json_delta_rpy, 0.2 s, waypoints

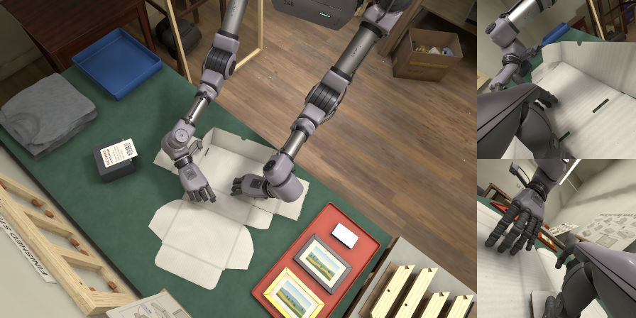R 690 -80 30, 30 39 -87, 46 75 49, 32, tips 16 14 111, 24 79 112, 5 44 74, -11 40 66, -27 37 60. L 589 55 16, 2 -2 -100, 4 100 -2, 96, tips 15 8 123, 26 -106 124, 5 -106 125, -16 -106 122, -40 -102 103. Base. Camera 957 137 1047, -40 -16 -90, -42 91 3

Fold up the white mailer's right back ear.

{"right": {"position": {"x": -0.5, "y": -31.1, "z": 33.4}, "rotation": {"roll": -0.2, "pitch": -1.7, "yaw": -0.9}, "thumb": {"thumb_x": 0.0, "thumb_y": 0.1, "thumb_z": 0.2}, "index": {"index_x": 0.0, "index_y": -0.6, "index_z": 0.4}, "middle": {"middle_x": 0.0, "middle_y": 0.0, "middle_z": -0.1}, "ring": {"ring_x": 0.1, "ring_y": 0.0, "ring_z": 0.1}, "little": {"little_x": 0.0, "little_y": 0.3, "little_z": -0.2}}, "left": {"position": {"x": -6.9, "y": 3.1, "z": -12.0}, "rotation": {"roll": 2.1, "pitch": 0.9, "yaw": 0.0}, "grip": 0.98, "thumb": {"thumb_x": 0.9, "thumb_y": 0.1, "thumb_z": 0.0}, "index": {"index_x": 0.0, "index_y": 0.3, "index_z": 0.1}, "middle": {"middle_x": 0.0, "middle_y": 8.0, "middle_z": 2.6}}}
